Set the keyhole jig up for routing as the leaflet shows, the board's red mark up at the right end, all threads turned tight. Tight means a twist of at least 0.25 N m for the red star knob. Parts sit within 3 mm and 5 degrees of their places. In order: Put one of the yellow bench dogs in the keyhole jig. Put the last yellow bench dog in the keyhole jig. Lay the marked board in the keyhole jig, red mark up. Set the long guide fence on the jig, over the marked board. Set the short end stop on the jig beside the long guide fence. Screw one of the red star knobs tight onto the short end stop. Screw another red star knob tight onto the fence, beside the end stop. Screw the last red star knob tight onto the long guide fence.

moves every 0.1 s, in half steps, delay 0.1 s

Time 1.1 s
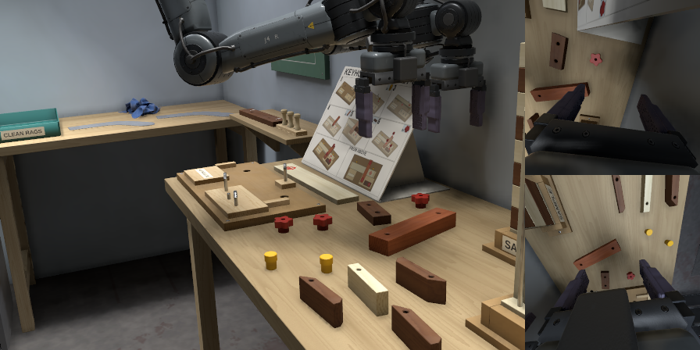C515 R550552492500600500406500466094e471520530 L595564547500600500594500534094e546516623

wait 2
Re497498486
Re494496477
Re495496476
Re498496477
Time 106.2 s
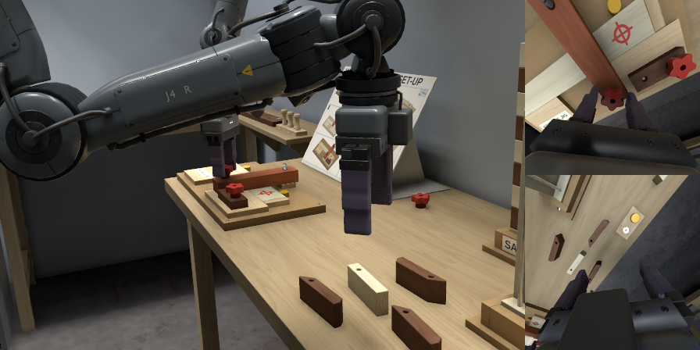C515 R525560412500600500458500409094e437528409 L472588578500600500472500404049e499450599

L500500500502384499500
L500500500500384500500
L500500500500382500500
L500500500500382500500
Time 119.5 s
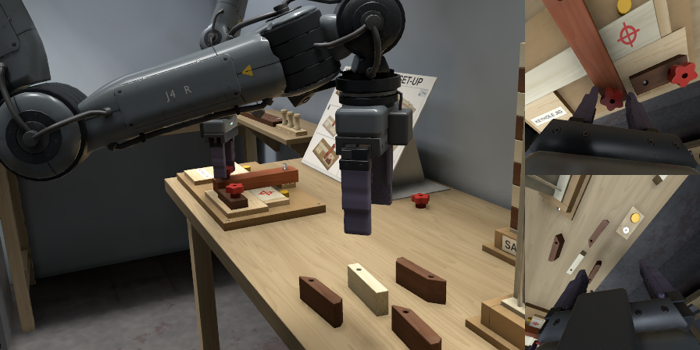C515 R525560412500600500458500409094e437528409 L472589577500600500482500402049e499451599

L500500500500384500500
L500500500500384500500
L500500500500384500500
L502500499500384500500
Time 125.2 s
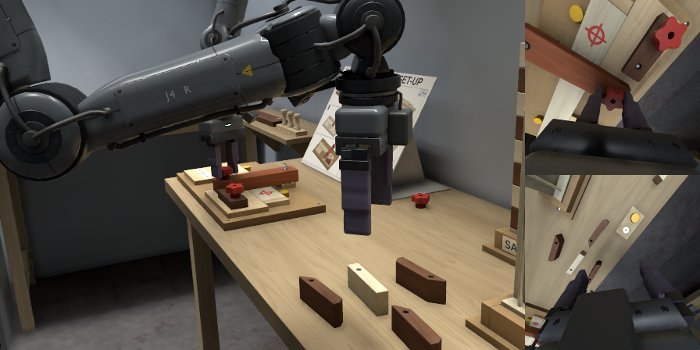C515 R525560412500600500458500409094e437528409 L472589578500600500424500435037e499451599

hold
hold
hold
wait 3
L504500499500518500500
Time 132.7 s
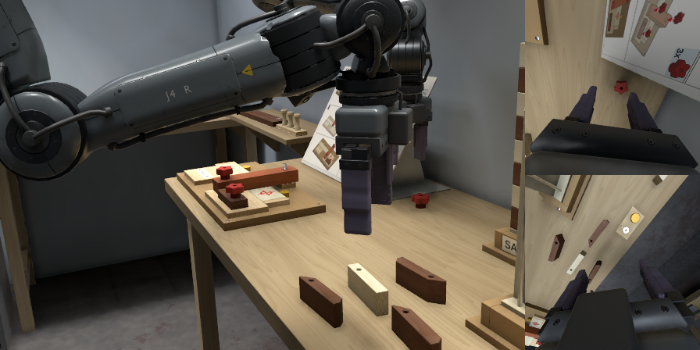C515 R525560412500600500458500409094e437528409 L572582552500600500592500540056e508489581

L527530492502444499500
L519538493502458499500
L511544496500474500500
L506544500500488500500
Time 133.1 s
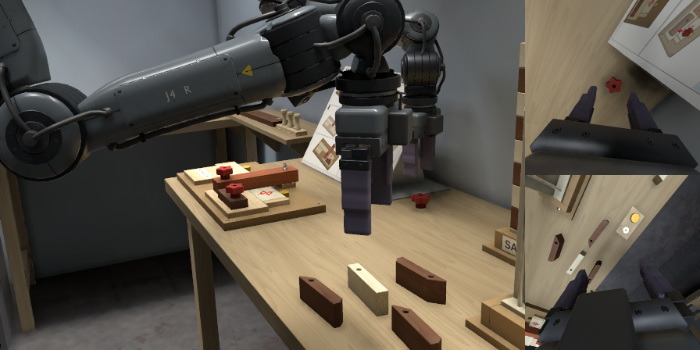C515 R525560412500600500458500409094e437528409 L577589550500600500569500572056e512494573

L503532501
L500520500
L501510502499500498500
L500504500
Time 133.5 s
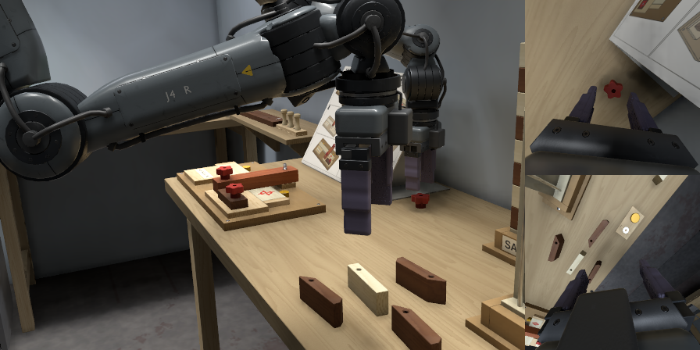C515 R525560412500600500458500409094e437528409 L578595550500600500567500574056e513497569

hold
hold
hold
L500520500
L500538500
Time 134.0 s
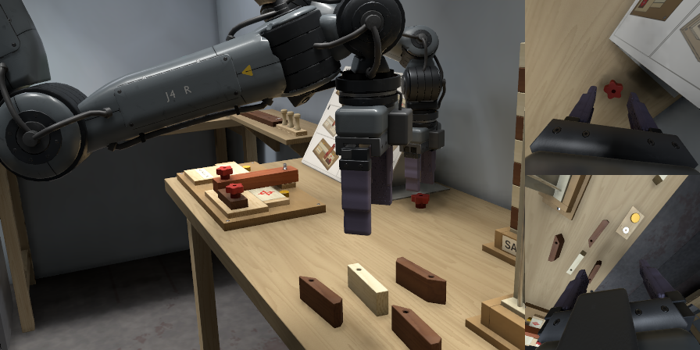C515 R525560412500600500458500409094e437528409 L578595550500600500567500574056e513497569

L499540498
L500528500502498499460
L500516500502498499460
L500508500500500500460
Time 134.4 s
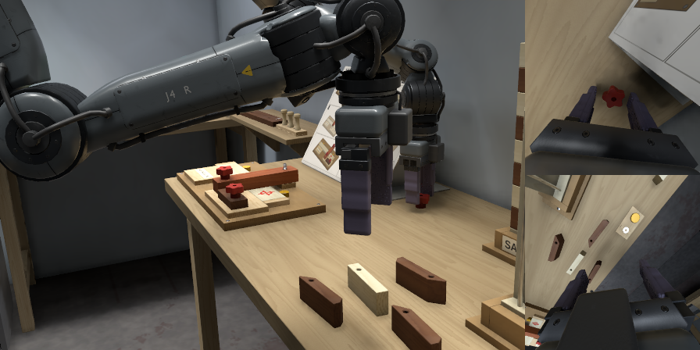C515 R525560412500600500458500409094e437528409 L578603550500600500567500575056e514500566

hold
hold
L500500500500500500460
L500500500500500500463
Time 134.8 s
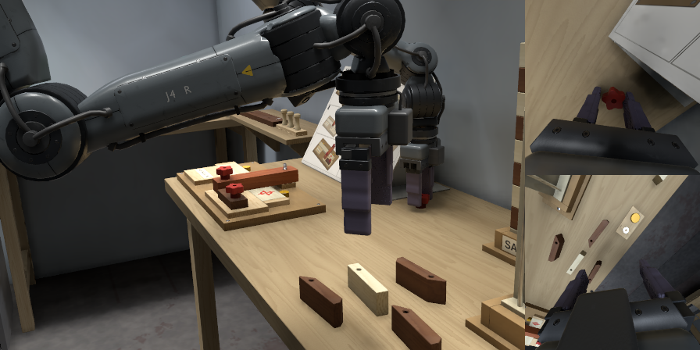C515 R525560412500600500458500409094e437528409 L578604550500600500567500575037e514500565

hold
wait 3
L500482500
L500458500
L498424505500496500500
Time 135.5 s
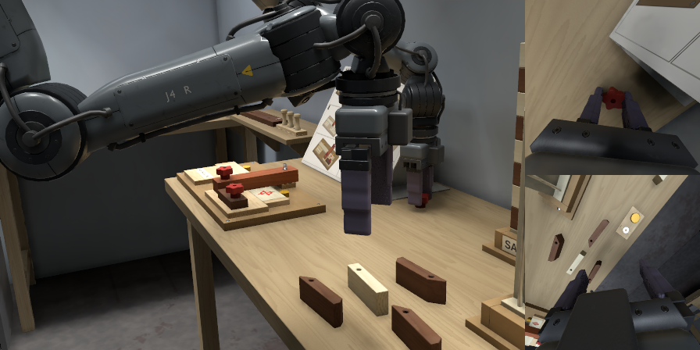C515 R525560412500600500458500409094e437528409 L578602550500600500567500575036e513500566

L489400506500490500500
L480394514500482500500e485450559
L468406518499474503500e487432564
L455430527499468503500e482422568
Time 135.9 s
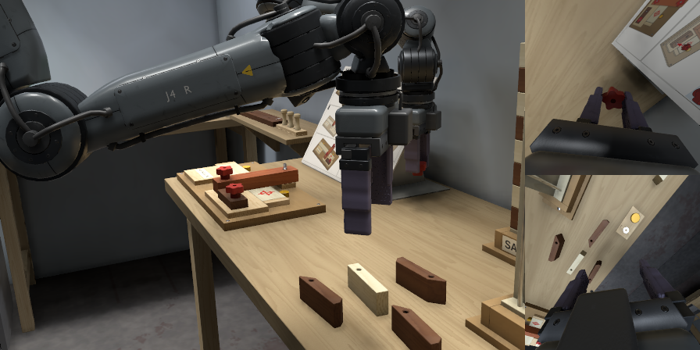C515 R525560412500600500458500409094e437528409 L576583551501600501561499579036e510492577

L438452535498462501500e473408572
L417470546498460501500e469384571
L403480555498460501500e473354561
L395484558498462501500
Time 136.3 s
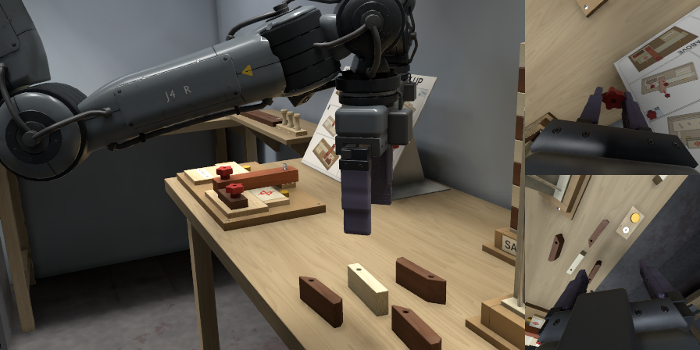C515 R525560412500600500458500409094e437528409 L563571559501600501537499593036e505471592

L395482556498464501500
L393480556498462501500e517344481
L389480562498460501500
L389480564498460501500
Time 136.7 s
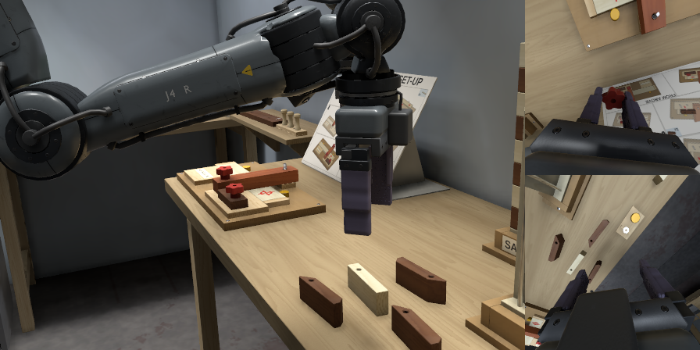C515 R525560412500600500458500409094e437528409 L540567571500600501510499600036e506435595

L393480563500460500500
L410494552500460500500
L426512542500462500500
L445540531500470500500
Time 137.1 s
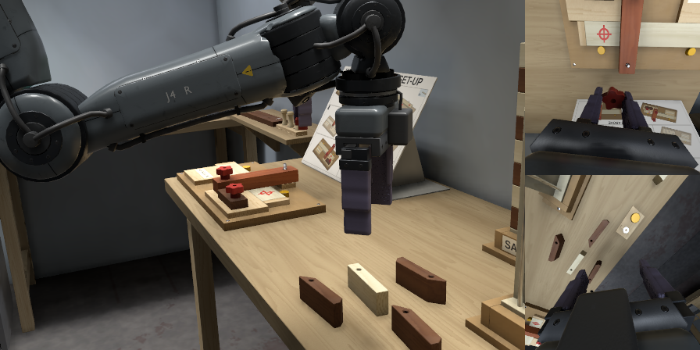C515 R525560412500600500458500409094e437528409 L517564584500600500479500598036e503420592

L461568523500478500500
L477576513500484500500
L489566506
L499546503500498500500
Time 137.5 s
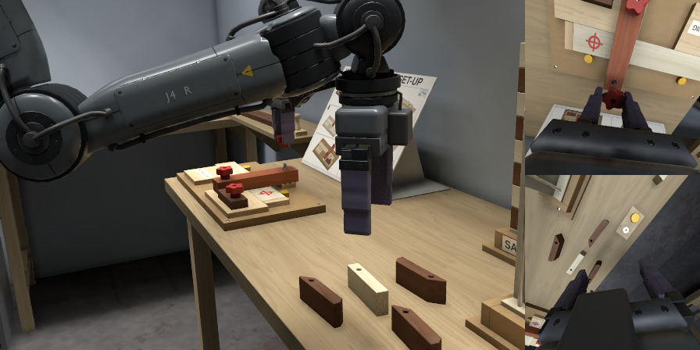C515 R525560412500600500458500409094e437528409 L508577590500600500461500592036e502431596

L500528500
L500514500
hold
hold
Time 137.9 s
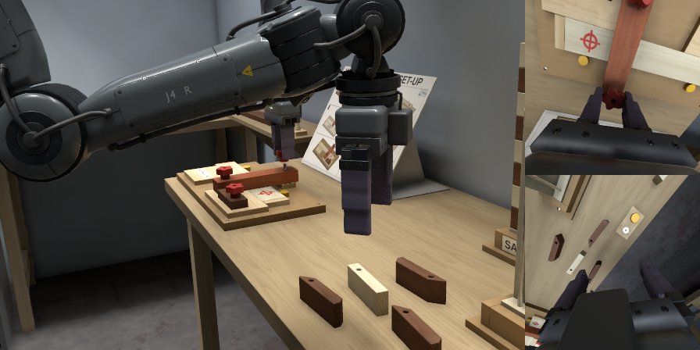C515 R525560412500600500458500409094e437528409 L507584590500600500460500592036e501439598

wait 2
L500502500
L499506498
L499508498
L500510500502498499500
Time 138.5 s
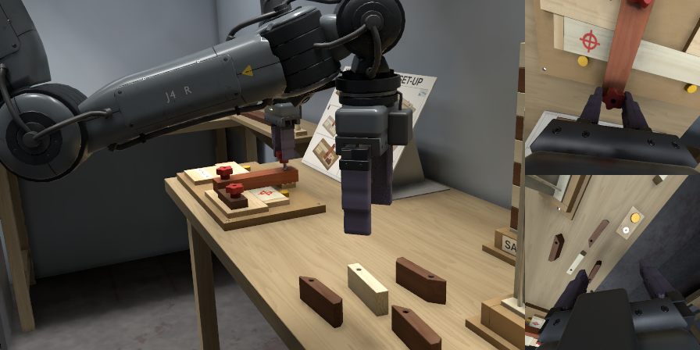C515 R525560412500600500458500409094e437528409 L507585590500600500460500592036e501440598

L500510500
L500510500
L498510501
L498510501
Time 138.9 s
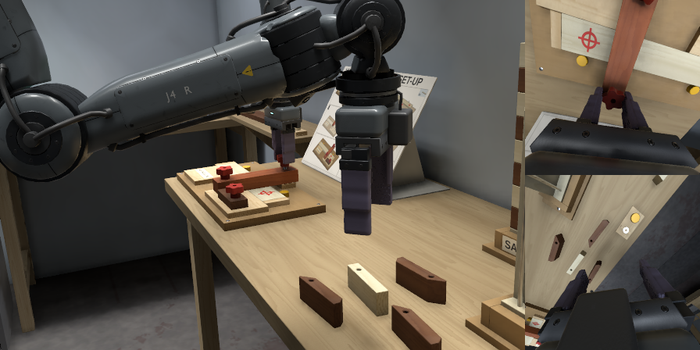C515 R525560412500600500458500409094e437528409 L507587590501600500459500591036e501442598

L499510498
hold
L497504499
hold
hold
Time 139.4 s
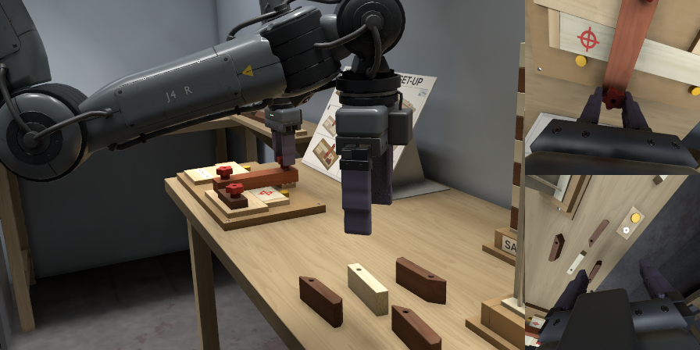C515 R525560412500600500458500409094e437528409 L508588590501600500459500591036e501443598

L499504498501528502500
L500504500501560502500
L500504500501586502500
L500504500501600502500
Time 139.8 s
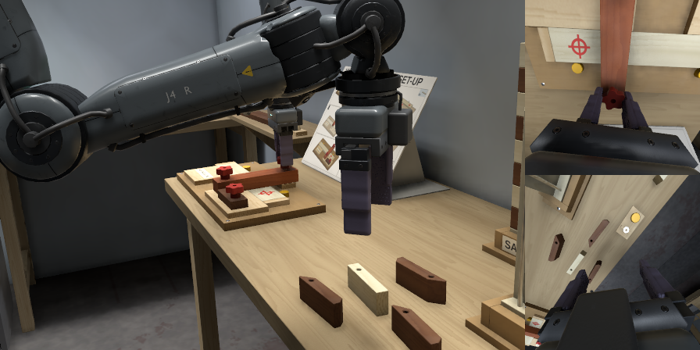C515 R525560412500600500458500409094e437528409 L508588590501600500488500599036e501443598

L500504500501608502500
L500504500501610502500
L500504500500610500500
L500504500500610500500
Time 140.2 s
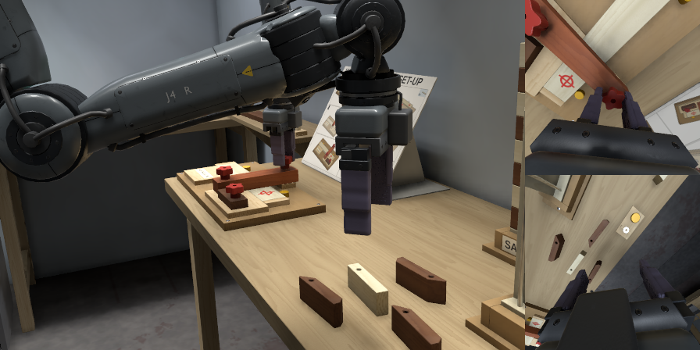C515 R525560412500600500458500409094e437528409 L507588590500600500563500578036e501443598

L500504500500610500500
L500504500500608500500
L500504500500610500500
L500504500500610500500
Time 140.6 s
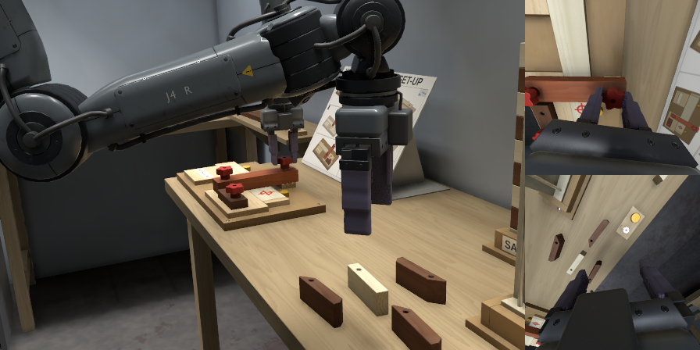C515 R525560412500600500458500409094e437528409 L507588590500600500600500507036e502443598

L500504500500610500500
L500504500500610500500
L500504500500610500500
L500504500500610500500
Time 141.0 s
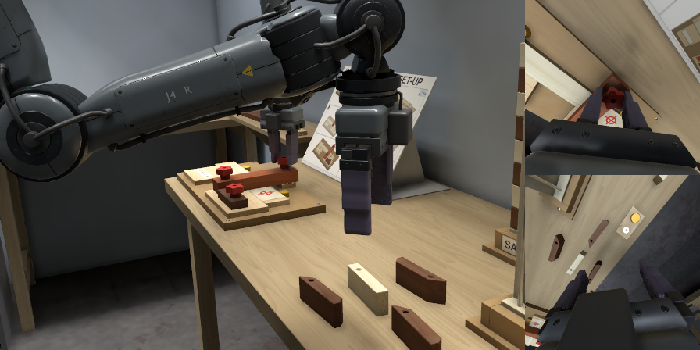C515 R525560412500600500458500409094e437528409 L507588591500600500573500431036e503443597

L500504500502610499500
L500504500502610499500
L500504500500610500500
L500504500501610502500
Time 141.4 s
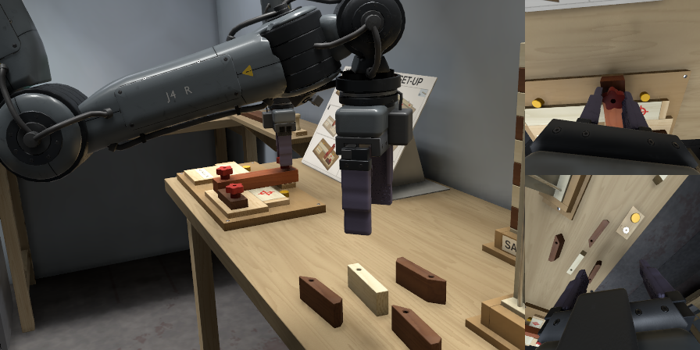C515 R525560412500600500458500409094e437528409 L508588591500600500499500400036e503443597

L500504500502610499500
L500504500500608500500
L500504500500608500500
L500504500502608499500
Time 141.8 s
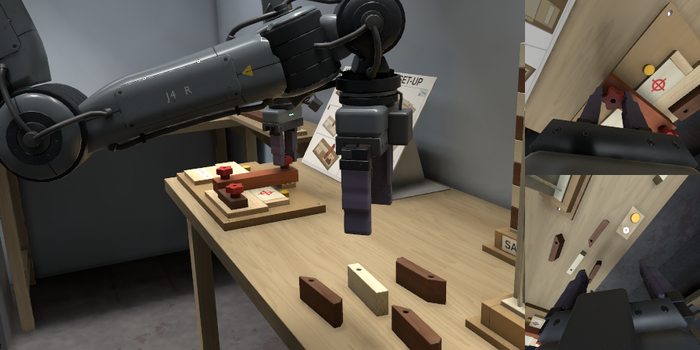C515 R525560412500600500458500409094e437528409 L508588590500600500427500432036e504443597

L500504500502594499500
L500506500500572500513
L500504500500540500500
L500504500502514499500
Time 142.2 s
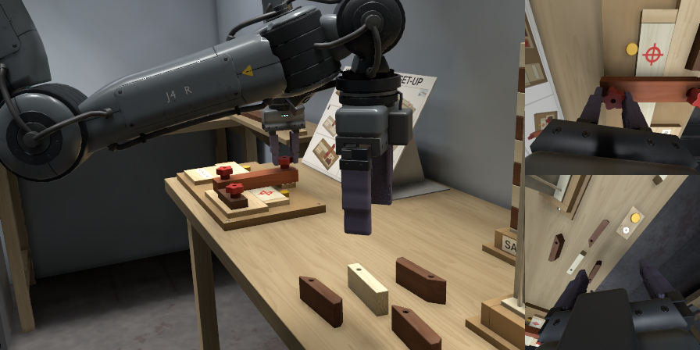C515 R525560412500600500458500409094e437528409 L508588590500600500401500487036e504443596

hold
hold
L500504500
L501500502500496500500
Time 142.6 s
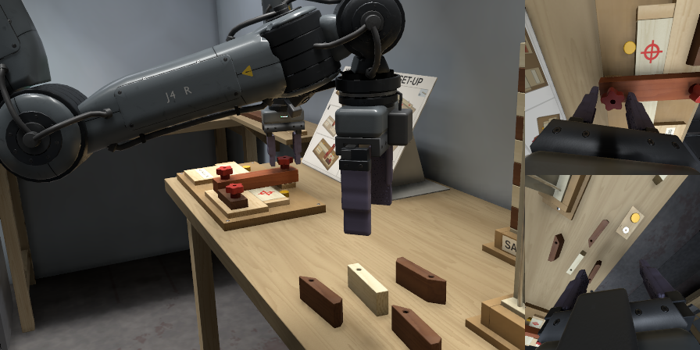C515 R525560412500600500458500409094e437528409 L508589590500600500401500490049e504443596

L500500500500470500500
L498500501500440500500
L497500499500412500500
L500500500500394500500
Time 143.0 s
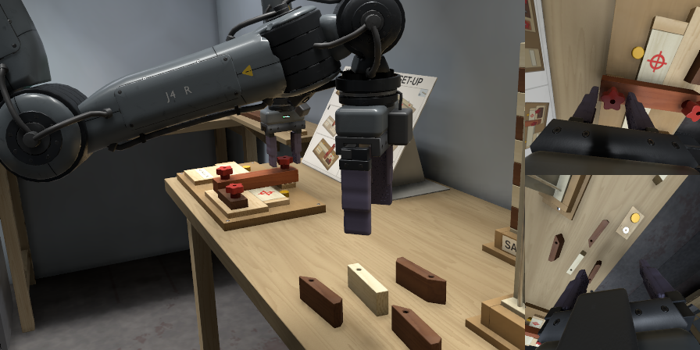C515 R525560412500600500458500409094e437528409 L508589590500600500409500459049e504443597

L500500500500386500500
L500500500499384498500
L498500501500382500500
L500500500500382500500
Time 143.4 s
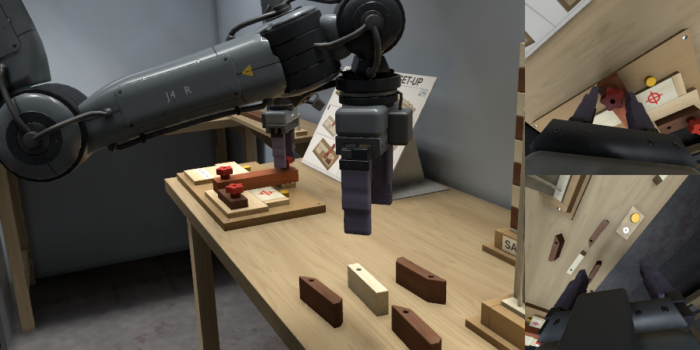C515 R525560412500600500458500409094e437528409 L507589590500600500472500404049e503443597

L500500500500384500500
L500500500500384500500
L500500500500384500500
L502500499500384500500
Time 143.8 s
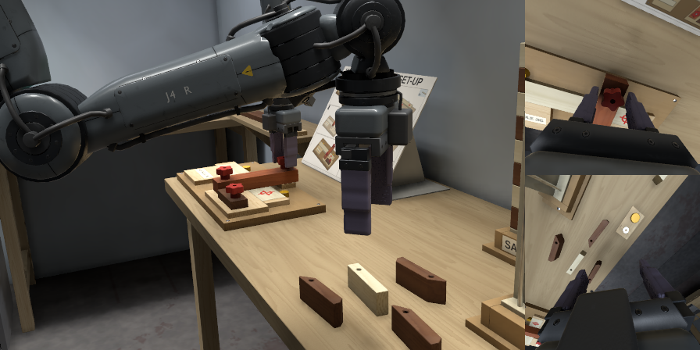C515 R525560412500600500458500409094e437528409 L508589590500600500556500417049e503444597

L500500500500384500500
L500500500500384500500
L500500500500384500500
L500500500500384500500
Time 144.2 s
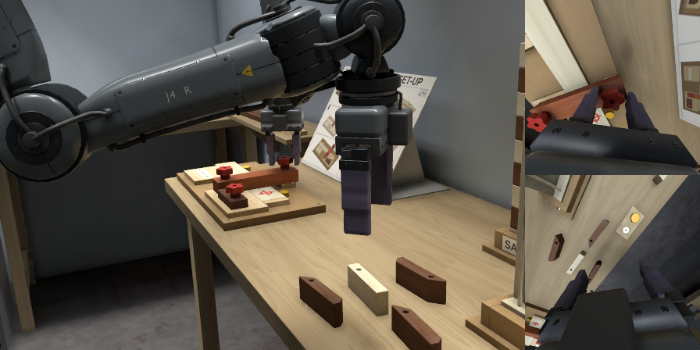C515 R525560412500600500458500409094e437528409 L508589590500600500600500491049e502444598

L500500500500384500500
L500500500500384500500
L500500500500382500500
L500500500500382500500
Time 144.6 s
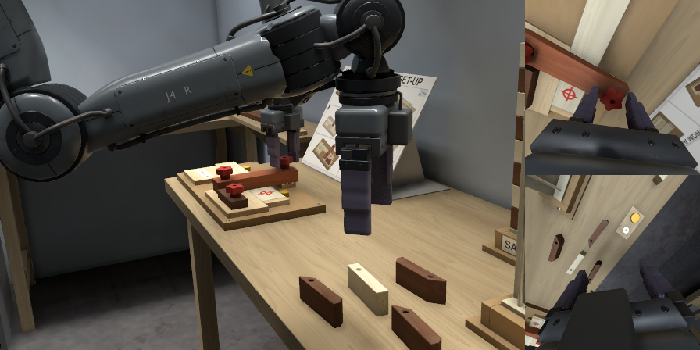C515 R525560412500600500458500409094e437528409 L508589590500600500570500571049e501444598

L500500500500384500500
L500500500500388500500
L499500498500402500500
L499500498500422500460
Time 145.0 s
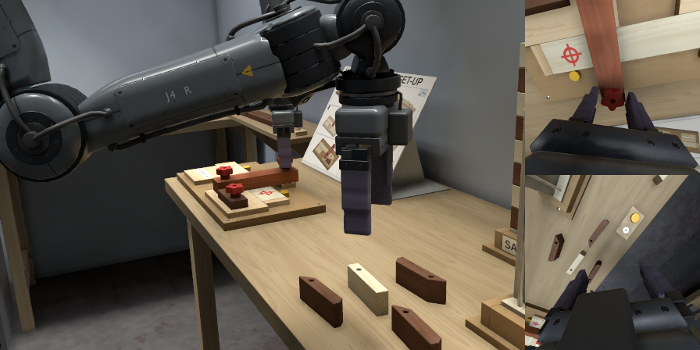C515 R525560412500600500458500409094e437528409 L508589590500600500492500600049e501444598

L501500497500450500460
L502500499500474500460
L500500500500490500460
L500500500500498500463
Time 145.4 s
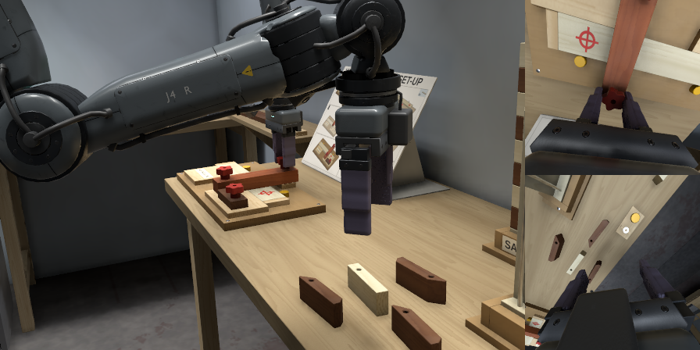C515 R525560412500600500458500409094e437528409 L508589590500600500460500592036e501444598

hold
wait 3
L500500500500528500500
L500500500500560500500
L500500500500584500500
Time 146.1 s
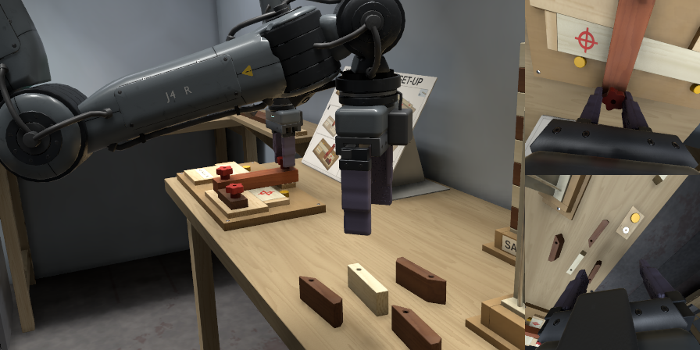C515 R525560412500600500458500409094e437528409 L508589590500600500468500595036e501444598

L500502500500600500500
L500502500500608500500
L500502500500608500500
L500502500500608500500
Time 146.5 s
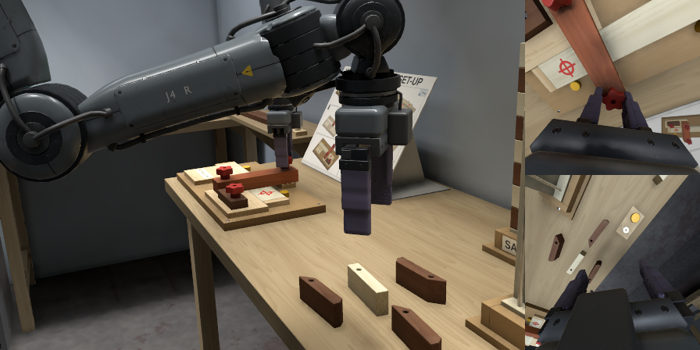C515 R525560412500600500458500409094e437528409 L507589590500600500538500593036e501444598

L500502500500608500500
L500502500500608500500
L500502500500608500500
L500502500501610502500
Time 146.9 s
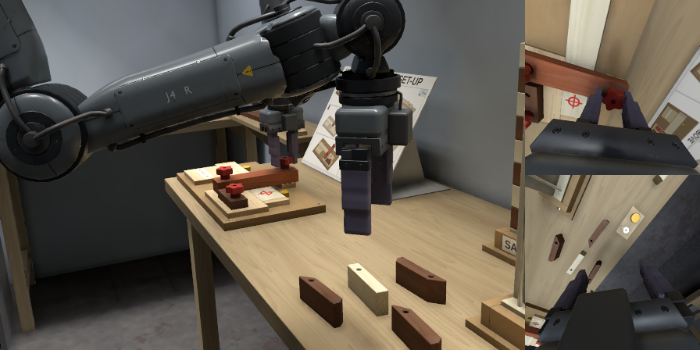C515 R525560412500600500458500409094e437528409 L507589590500600500593500536036e501444598

L500502500501610502500
L500502500500608500500
L500502500500608500500
L500502500500608500500
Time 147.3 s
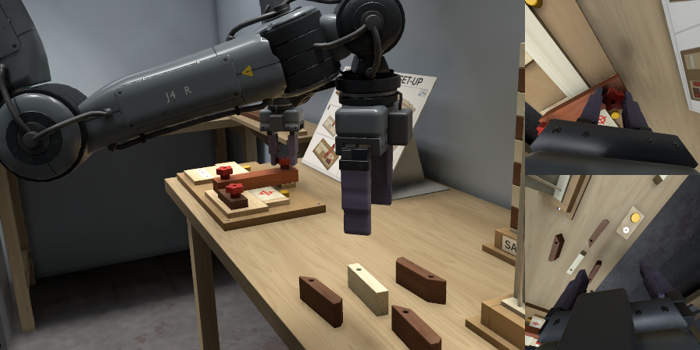C515 R525560412500600500458500409094e437528409 L507589590500600500590500456036e502444598

L500502500500608500500
L500502500500608500500
L500502500502608499500
L500502500502608499500
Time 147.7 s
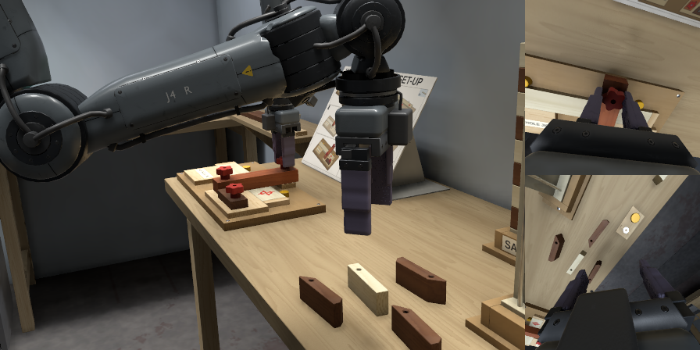C515 R525560412500600500458500409094e437528409 L508589591500600500529500404036e502444597

L502502499501610502500
L500502500503610501500
L500502500500608500500
L500502500500608500500
